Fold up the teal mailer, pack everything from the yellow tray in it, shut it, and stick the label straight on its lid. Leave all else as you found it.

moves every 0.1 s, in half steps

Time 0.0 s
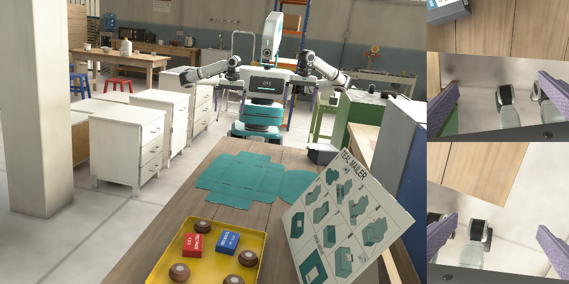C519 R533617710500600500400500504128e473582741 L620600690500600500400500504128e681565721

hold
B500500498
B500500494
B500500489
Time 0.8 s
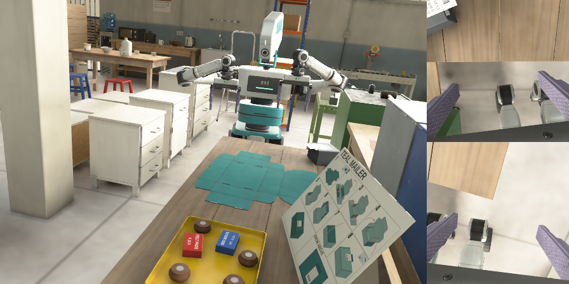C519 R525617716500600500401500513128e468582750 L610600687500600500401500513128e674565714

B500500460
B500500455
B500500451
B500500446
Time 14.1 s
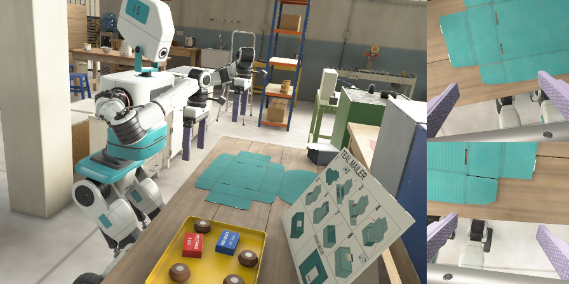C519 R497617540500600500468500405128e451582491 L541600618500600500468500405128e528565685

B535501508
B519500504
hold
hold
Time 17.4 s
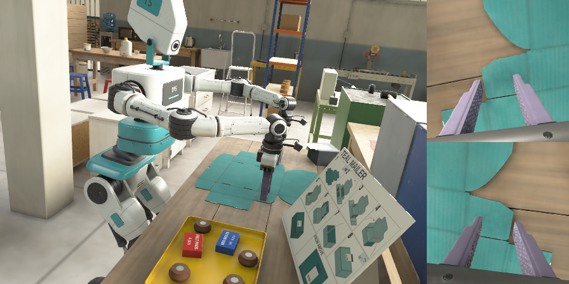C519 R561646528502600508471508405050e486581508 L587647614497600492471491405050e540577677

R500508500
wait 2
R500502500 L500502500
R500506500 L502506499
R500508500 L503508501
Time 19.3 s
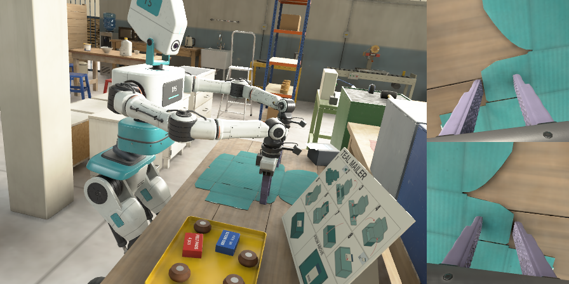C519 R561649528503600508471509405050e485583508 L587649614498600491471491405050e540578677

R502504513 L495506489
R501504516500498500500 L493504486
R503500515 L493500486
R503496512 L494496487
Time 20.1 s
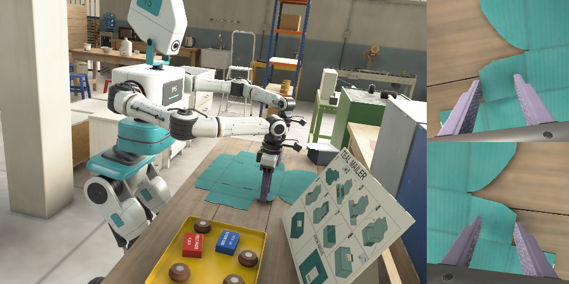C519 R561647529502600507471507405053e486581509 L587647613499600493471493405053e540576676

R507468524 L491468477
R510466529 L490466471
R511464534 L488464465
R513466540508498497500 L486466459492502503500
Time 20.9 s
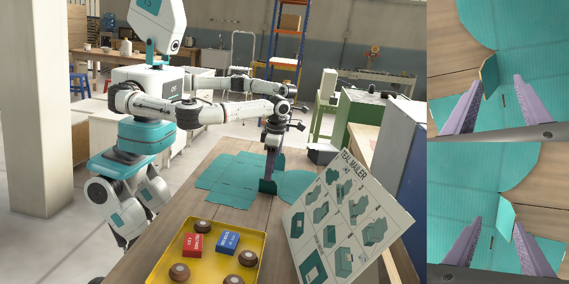C519 R565631540503599510471511405051e491574514 L583631601498599490471489405051e540570668

R516500552512500497500 L484500448489500505500
R515508550515500497500 L485508450486500505500
R514516549515500497500 L484516452485500506500
R513524544515500497500 L487524456485500506500
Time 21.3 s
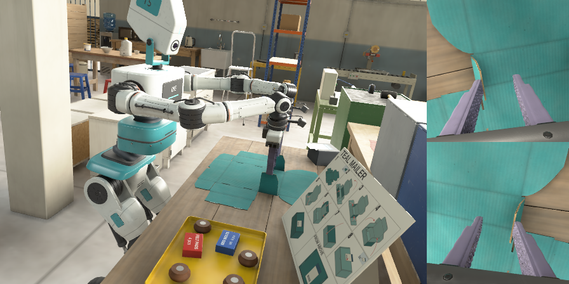C519 R567629550506598518472519406050e493575518 L580629592496598482471482406050e540571664

R512532538515500497495 L488532462486500505495
R508538529515500497500 L491540472487500506500
R508532526514500495488 L493534476486500505488
R504530517512500497500 L496530483488500503500
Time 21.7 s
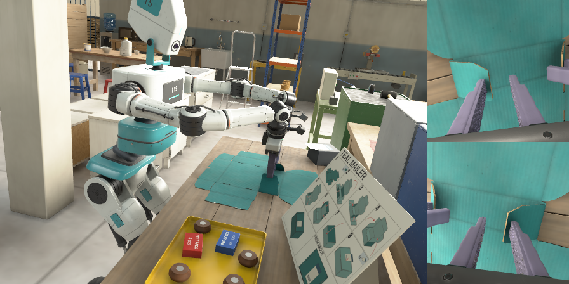C519 R570636558508595529472530409038e493581517 L578637584492596472472470409038e540577664

R502534511511500498496 L498532489489500502496
R502534503508500497500 L499534496492500503500
R501528502505500497500 L499530498494500502500
R500516500 L500518500
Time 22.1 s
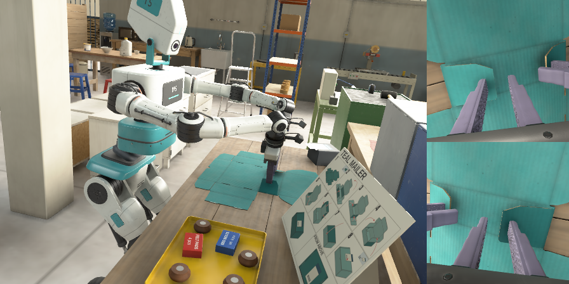C519 R570643560510593534473536411034e491586516 L577643582490593466472464411034e540582666

R501504497 L501502502
R498480489497500502500 L504480509504500499500
R494456480492500503516 L506456520509500496516
R488428472486500505500 L506426530514500495500
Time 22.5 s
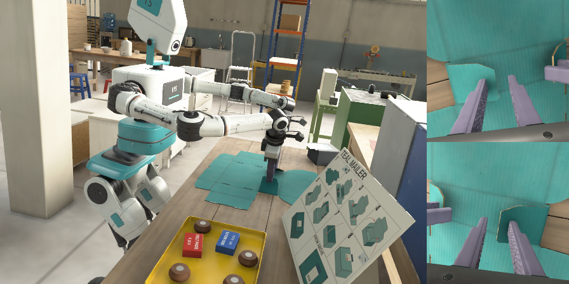C519 R570639557510594532473534410034e491583515 L578639584491594469472467410034e540579667

R477412463482500505500 L501412543517500496500
R446430450480500506500 L481432571518500495500
R410464440480498506500 L457466600520500494500
R389492445485498506500 L438492608518500495500
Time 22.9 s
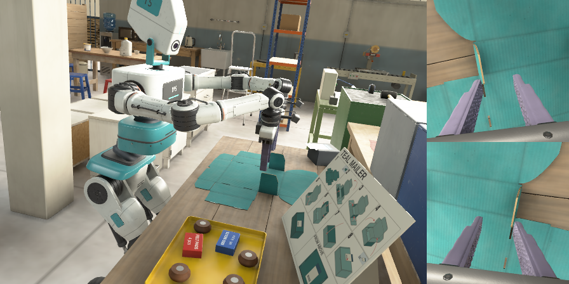C519 R558625547506598518472519406050e486574507 L574625600496598482471481406050e540569677

R379508457487500506500 L426506601513500498500e484488601
R377524480492500506500 L411522585510500500500
R377534502495500503500 L397534568
R376540510498500504500 L391540560506502501500
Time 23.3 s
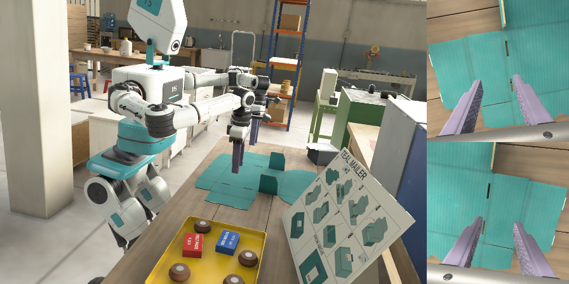C519 R532629541505599510471511405050e468577492 L555629619498599488471488405050e535569699

R379542515 L395542555
R394550515499500506500 L406550547504500502500
R416558512 L424558538
R450556505 L456556521
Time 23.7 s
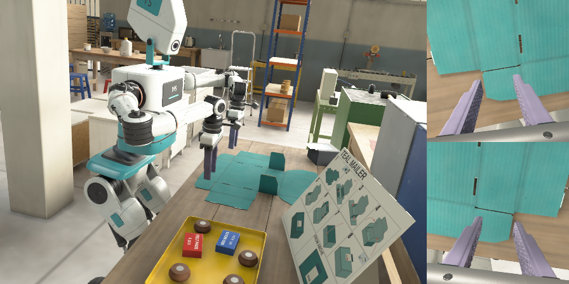C519 R511637544504600509471509405050e454581485 L536638629499600491471491405050e530574711

R482546502 L484548509e496512508
R496528501e497504499 L497528502e500504500
L500508500
R500500500
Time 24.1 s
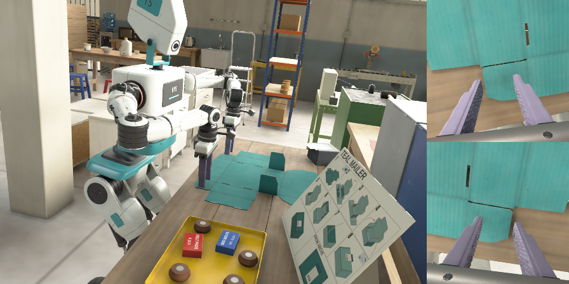C519 R507646544502600509471509405050e452583484 L533646631498600491471491405050e529576712

hold
hold
hold
R500510500499500498500 L499510498501500502500
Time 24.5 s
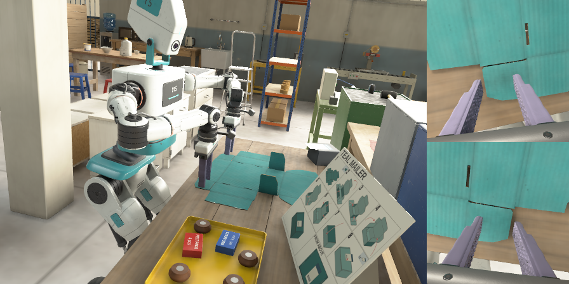C519 R507646544502600509471509405050e452583484 L533646631498600491471491405050e529576712

R500520500 L499518496
R500520500 L501518497
R500514500 L500514500502498499500
R501506502
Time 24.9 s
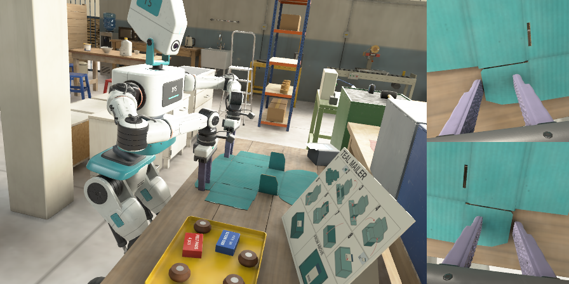C519 R507649544503600508471509405050e452585484 L533649630498600492471492405050e530577710

R501504504498498501500 L498504497500500500500
R501504509 L497504492
R503504512502500499500 L497504488
R505502514 L494502485
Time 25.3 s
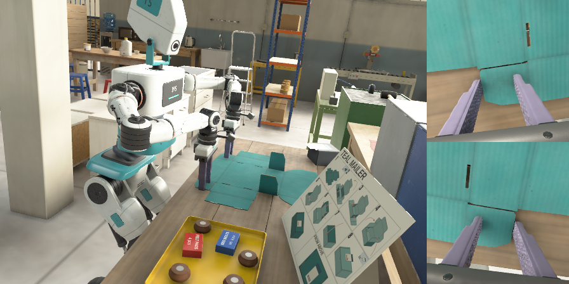C519 R507649545503600507471507404052e454585485 L533649629498600493471493404052e531577709

R505500514 L494500485
R503494512 L495494486
R503488512 L495488486
R503482515 L494482485
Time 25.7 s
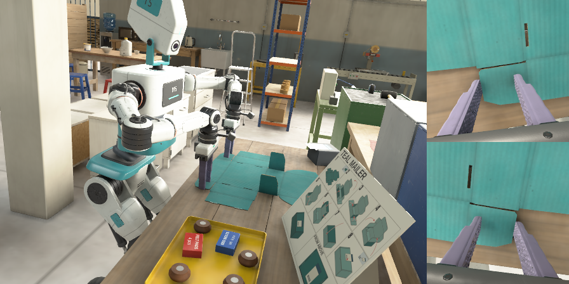C519 R507648545502600506471507405053e455584486 L532648629498600494471494404053e532577708

R505478518 L493478483
R505474521504498499507 L494474480494500502507
R507470524 L493470476
R508466529 L492466471
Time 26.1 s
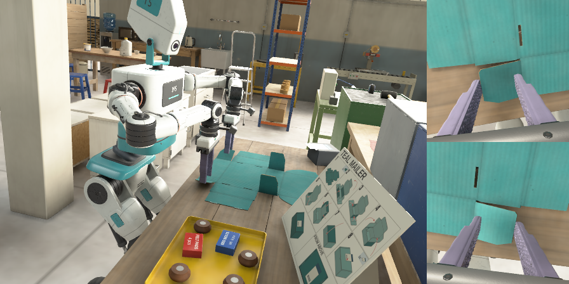C519 R508642547501600505471505404054e458582486 L532642627498600495472495404054e532574706

R509466535508500497500 L489464466
R511468541509500496500 L487466460492502503500
R512472545512498497500 L487470456489502502500
R514478549 L486478451488500503500
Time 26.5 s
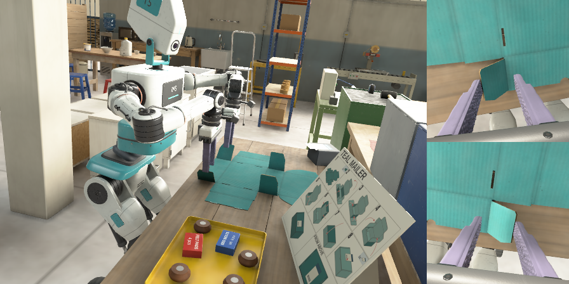C519 R509633553503600507471508405052e463579489 L530633621498600493472493404053e534570701

R513486551511498498500 L485484450488502503500
R513494551512500497500 L485494450488502503500
R513500551514500495500 L484500448486500505500e506500481
R514508549515498497500 L485508450485500506500
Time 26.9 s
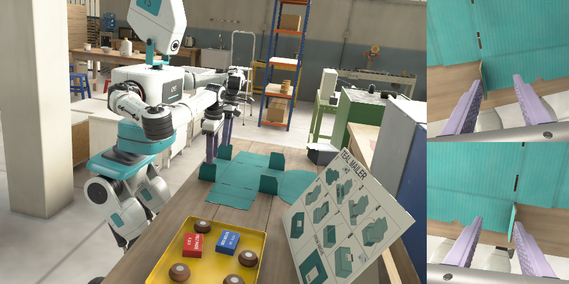C519 R513629564505599513472514405050e469578492 L527630611496599486472486405050e536568695

R513516547518498498500 L487516453485500506500
R512524545517500496500 L488524457485500506500
R510532539515500497495 L488532462485500506495
R508540529515500497500 L492540471486500505500
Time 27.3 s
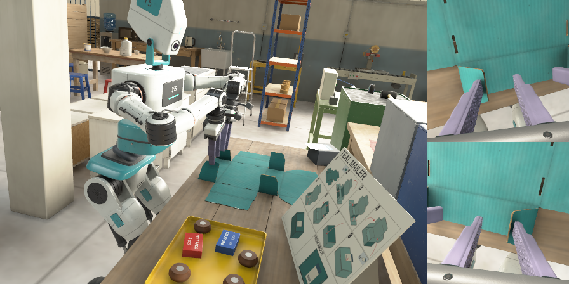C519 R515634573507597524473525407050e471582494 L524634602492597476472475407051e537572693

R509532523515500494488e485518493 L493532476486500505488
R503530515511500495500e483516490 L494530485488500503500
R502532511509500496496 L498534489489500502494
R501534504509500499500 L499532496491500501500
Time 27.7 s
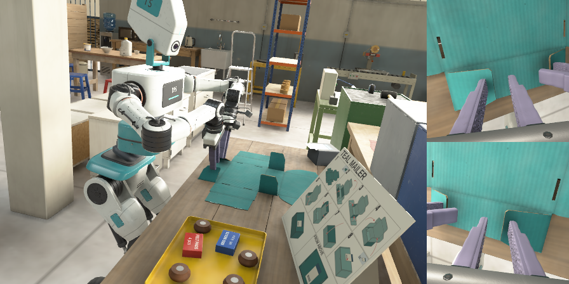C519 R516641576510594532473534410034e468587493 L523641598490594468473467410035e537579695

R500528500506500498500 L499528498494500502500
R500516500 L498518501
R501502497 L499504503
R498478489497500502500 L504478509504500499500
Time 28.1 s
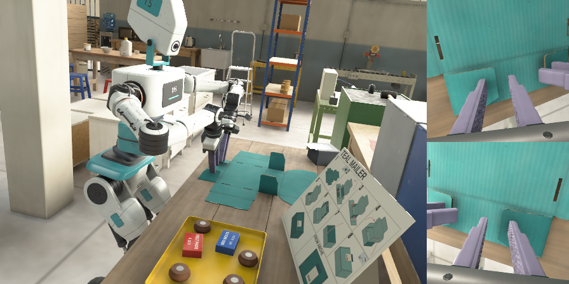C519 R516643575510594534474535410034e466589492 L523644599490594467473465410035e536581696

R495454479491500504516 L508452519509500496516
R495426467485500503500e510480500 L514424531514500495500e501444497
R495410450482500505500e512440504 L523410545518502495500e497432499
R503434416478500507500 L549432568523502494500
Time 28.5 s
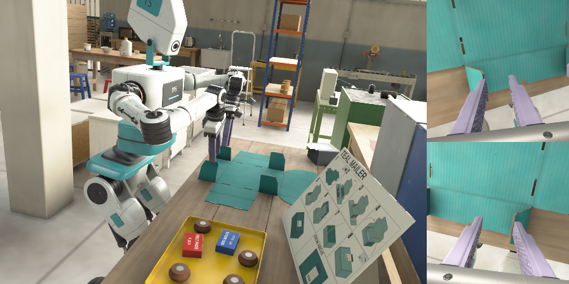C519 R515627566508597522473524407050e467581492 L528627607493597478471477407045e536571697

R515468383477500506500 L575470589523500494500
R524502372482500505500 L592502592517500496500
R532522374486500505500 L597522589512500497500
R537538377491500504500 L599538585509500496500
